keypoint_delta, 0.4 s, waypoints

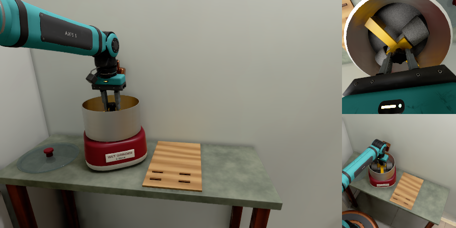R -220 253 739, 1 99 11, -99 0 11, 35. Camera 460, 0 35 93, 100 -1 0

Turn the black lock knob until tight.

R491500506487500454550500519
